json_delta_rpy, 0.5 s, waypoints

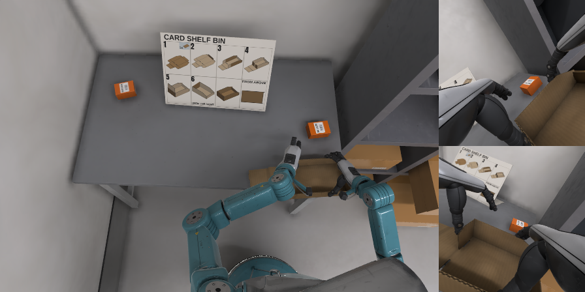R 498 -123 65, 2 35 -94, 100 4 4, 96, tips 16 -24 116, 21 116 117, 5 118 117. L 549 5 81, 29 -22 -93, -94 11 -32, 96, tips 13 12 123, 21 -106 124, 4 -106 125. Base. Camera 141 238 1167, 37 4 -93, 9 -100 -1

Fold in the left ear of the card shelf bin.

{"right": {"position": {"x": 0.1, "y": 0.1, "z": -6.0}, "rotation": {"roll": -0.1, "pitch": -0.4, "yaw": -0.2}, "thumb": {"thumb_x": -2.0, "thumb_y": 27.9, "thumb_z": 8.0}, "index": {"index_x": -1.0, "index_y": -22.0, "index_z": 6.0}, "middle": {"middle_x": 0.0, "middle_y": -12.5, "middle_z": 2.9}}, "left": {"position": {"x": 34.5, "y": -42.3, "z": -0.7}, "rotation": {"roll": -2.0, "pitch": 0.4, "yaw": -2.2}, "thumb": {"thumb_x": 3.8, "thumb_y": 1.5, "thumb_z": -0.4}, "index": {"index_x": -0.1, "index_y": 0.0, "index_z": 0.1}, "middle": {"middle_x": 0.1, "middle_y": -0.2, "middle_z": 0.0}}, "base": {"forward": -0.1, "left": 0.1, "turn_left": 0.0}}
